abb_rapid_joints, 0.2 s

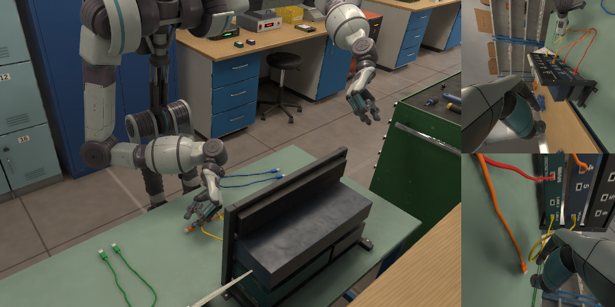R joints 5 14 -41 112 -57 -99 18, 439 -175 811, -4 -81 -58, 100 -8 5, 13, tips 21 35 153, 23 81 155, 9 54 93. L joints 127 80 -135 108 -36 21 58, 666 400 1123, 76 -3 -64, 0 100 -6, 12, tips 21 -35 153, 23 -81 155, 9 -54 93. Torso joints 564. Base. Camera 1205 -675 1710, -63 54 -57, 63 78 4
T_ROB_R: MoveAbsJ [4.8,13.5,-41.3,112.1,-57.1,-98.8,18.2], vmax, fine, tool0;
T_ROB_R: g_MoveTo 12.6;
T_ROB_R: Set_thumb [21.5,34.5,153.2];
T_ROB_R: Set_index [23.0,81.3,154.6];
T_ROB_R: Set_middle [8.5,53.8,92.9];
T_ROB_L: MoveAbsJ [127.0,79.7,-135.4,107.8,-36.2,21.4,57.7], vmax, fine, tool0;
T_ROB_L: g_MoveTo 12.3;
T_ROB_L: Set_thumb [21.4,-34.9,152.8];
T_ROB_L: Set_index [23.3,-81.2,154.6];
T_ROB_L: Set_middle [8.9,-53.9,93.0];
Set_torso [564.3];
Set_base [0.0,0.0,0.0];

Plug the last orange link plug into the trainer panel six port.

T_ROB_R: MoveAbsJ [4.7,13.0,-41.4,110.1,-57.4,-97.9,19.7], vmax, fine, tool0;
T_ROB_R: Set_thumb [21.6,34.3,153.1];
T_ROB_R: Set_index [22.9,81.0,154.5];
T_ROB_R: Set_middle [8.4,54.0,92.3];
T_ROB_L: MoveAbsJ [127.0,79.7,-135.3,107.8,-36.1,21.4,57.6], vmax, fine, tool0;
T_ROB_L: g_MoveTo 12.1;
T_ROB_L: Set_thumb [21.5,-35.0,152.8];
T_ROB_L: Set_index [23.7,-81.8,154.6];
T_ROB_L: Set_middle [8.9,-53.9,93.2];
Set_base [-0.1,0.0,0.0];
